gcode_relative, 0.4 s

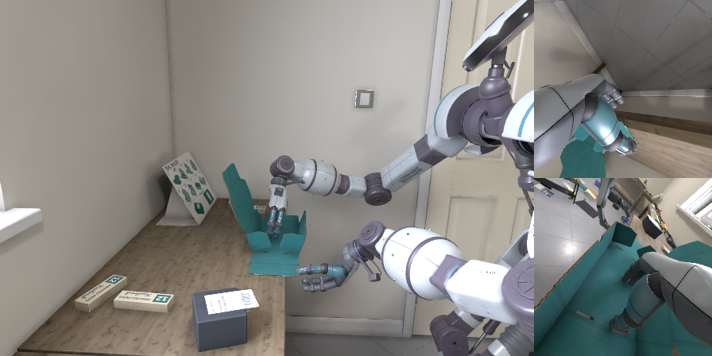R 712 -316 803, 14 -1 -99, 17 99 1, 90, tips 21 3 153, 30 113 155, 6 113 154. L 641 46 788, 96 -12 -24, 27 59 76, 90, tips 21 -3 153, 29 -113 154, 5 -113 154. Base. Camera 794 1027 1333, -3 -97 -24, -100 3 1

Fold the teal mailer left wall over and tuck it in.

T1 G91 G1 X-0.2 Y-0.1 Z1.5 A0.0 B0.0 C0.0 S87.4
T1 M100 (index) -0.3 0.1 -1.0
T2 G91 G1 X40.6 Y0.7 Z16.1 A-0.7 B-0.1 C-0.5 S89.7
